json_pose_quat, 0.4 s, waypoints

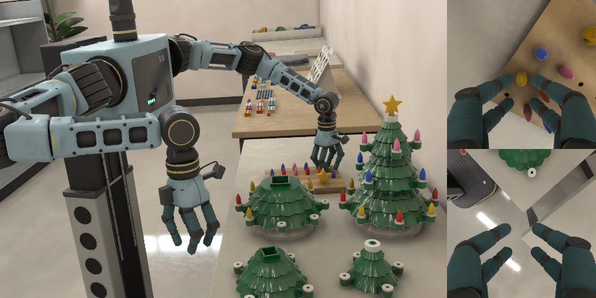R 346 -366 965, 0 0 -100, 87 -50 0, 26, tips 19 -21 131, 19 21 131, -19 21 131, -19 -21 131. L 505 417 802, 0 0 -100, -63 -78 0, 22, tips 18 19 131, 19 -19 131, -19 -18 131, -19 19 131. Base. Camera 679 -1049 1406, -33 88 -33, 94 32 -9
{"right": {"position": [0.346, -0.366, 0.965], "rotation": [0.002, 0.866, 0.500, 0.000], "gripper": 0.026, "thumb": [0.019, -0.021, 0.131], "index": [0.019, 0.021, 0.131], "middle": [-0.019, 0.021, 0.131], "ring": [-0.019, -0.021, 0.131]}, "left": {"position": [0.505, 0.417, 0.802], "rotation": [0.000, 0.943, -0.334, 0.001], "gripper": 0.022, "thumb": [0.018, 0.019, 0.131], "index": [0.019, -0.019, 0.131], "middle": [-0.019, -0.018, 0.131], "ring": [-0.019, 0.019, 0.131]}, "base": [0.000, 0.000, 0.000]}

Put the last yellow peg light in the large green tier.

{"right": {"position": [0.346, -0.367, 0.965], "rotation": [0.002, 0.864, 0.504, -0.003], "middle": [-0.019, 0.020, 0.131], "ring": [-0.019, -0.020, 0.131]}, "left": {"position": [0.506, 0.417, 0.802], "gripper": 0.009, "thumb": [0.018, 0.012, 0.131], "index": [0.019, -0.012, 0.131], "middle": [-0.019, -0.013, 0.131], "ring": [-0.019, 0.012, 0.131]}, "base": [0.000, 0.000, 0.001]}
